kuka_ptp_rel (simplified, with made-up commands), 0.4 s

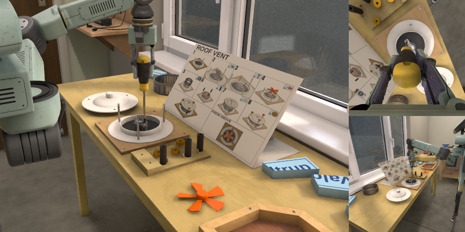R joints -85 112 72 91 66 106 110, 629 275 230, 0 0 -100, -84 55 0, 35. Torso joints 581. Base. Camera 135 -740 568, 47 78 -40, 86 -51 1

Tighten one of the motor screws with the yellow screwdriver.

PTP_REL {A1 -0.24, A2 0.07, A3 0.03, A4 0.44, A5 -0.20, A6 -0.22, A7 -41.38}
GRIP(26.0)
